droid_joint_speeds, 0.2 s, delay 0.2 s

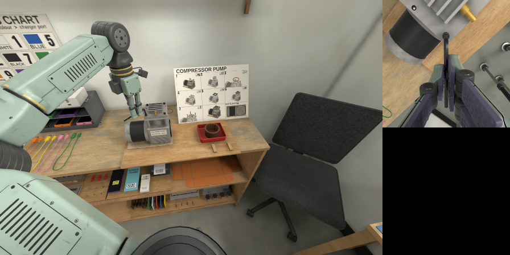R joints -61 109 73 91 69 105 13, 716 102 224, 0 0 -100, -75 -66 0, 4. Torso joints 617. Base. Head -11 42. Camera 237 -17 553, 72 -14 -67, -20 -98 0

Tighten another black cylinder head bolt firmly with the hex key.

[0.04, -0.03, -0.01, -0.06, 0.08, 0.06, 0.51, 1.00, 0.000, 0.000, 0.000, 0.00, 0.00, 0.00]
